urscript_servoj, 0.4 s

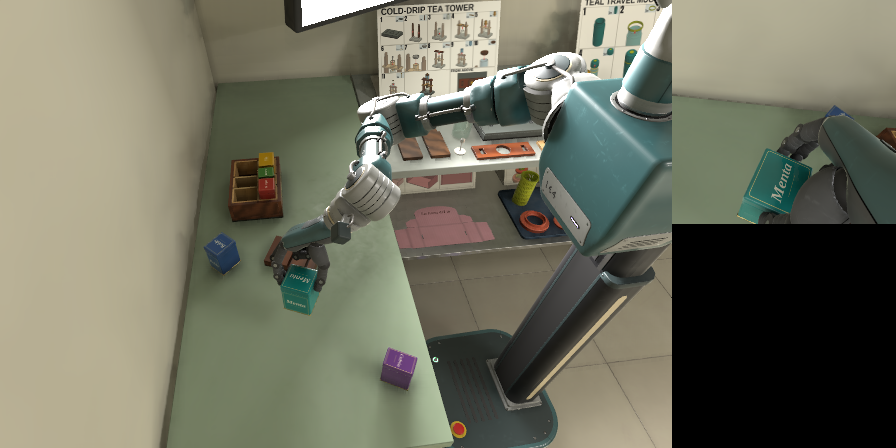R joints 59 32 -68 116 28 -94 102, 546 -8 156, 14 30 -94, 90 -44 -1, 51, tips 14 14 124, 24 80 125, 6 80 125, -9 41 58, -21 40 52. Torso joints 705. Base. Camera 544 430 787, -10 -66 -74, -99 15 0
servoj([1.0371, 0.5551, -1.1789, 2.0178, 0.4966, -1.6328, 1.7746])
rq_move(119)
set_thumb([0.014, 0.014, 0.124])
set_index([0.024, 0.080, 0.125])
set_middle([0.006, 0.080, 0.125])
set_ring([-0.009, 0.041, 0.058])
set_little([-0.021, 0.040, 0.052])
set_torso([0.705])
set_base([0.000, 0.000, 0.0000])

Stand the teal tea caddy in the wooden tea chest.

servoj([1.0048, 0.7307, -1.0785, 2.0046, 0.5150, -1.6759, 1.8475])
rq_move(159)
set_thumb([0.015, 0.029, 0.122])
set_index([0.023, 0.074, 0.125])
set_middle([0.006, 0.073, 0.124])
set_ring([-0.010, 0.042, 0.056])
set_little([-0.021, 0.041, 0.051])
set_base([0.000, 0.000, 0.0001])
